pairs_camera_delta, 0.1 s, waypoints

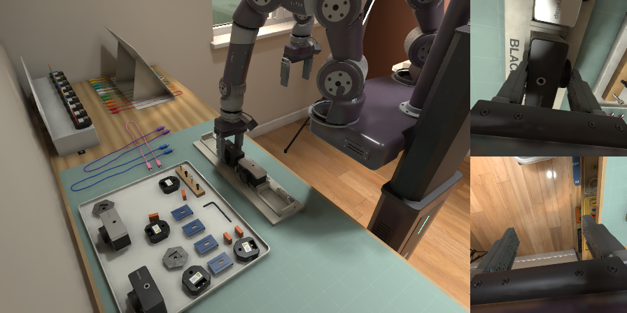R 214 -276 1057, 0 79 62, -82 35 -45, 94. L -19 -17 987, -5 84 54, -82 27 -50, 58. Base. Camera 657, 0 -79 -62

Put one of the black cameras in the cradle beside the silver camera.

R: position x=+0 y=+0 z=+1 rotation rx=+0.0 ry=-0.1 rz=+0.1 | L: position x=+0 y=+1 z=+1 rotation rx=-0.1 ry=-0.6 rz=+0.6 grip=+11 | base forward=+0 left=+1 turn_left=-0.1
